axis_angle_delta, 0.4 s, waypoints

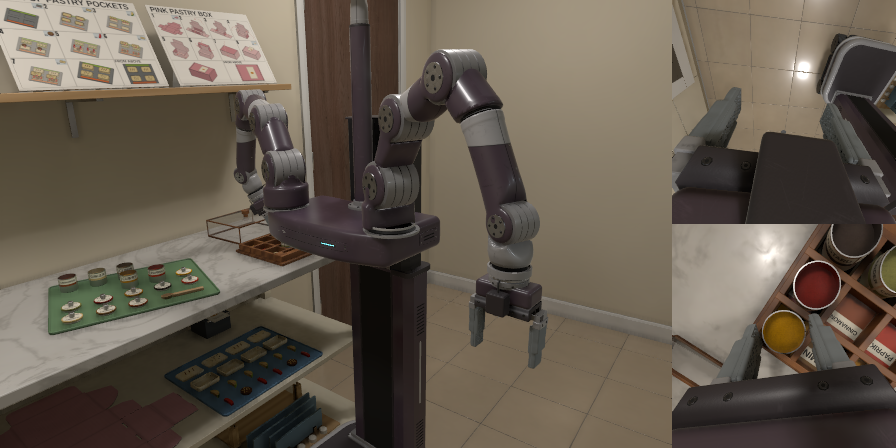R -131 -496 61, -31 29 -91, 67 75 1, 55. L 172 527 98, 0 0 -100, 0 -100 0, 94. Base. Camera 885 858 542, -67 -69 -27, -71 71 -4

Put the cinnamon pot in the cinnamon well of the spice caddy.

right position: 6.3 -1.3 2.5; rotation: -0.01 0.00 1.00 15.8
left position: 0.0 0.1 0.0; rotation: -0.33 0.94 0.01 0.1
base: 0.0 0.0 0.0
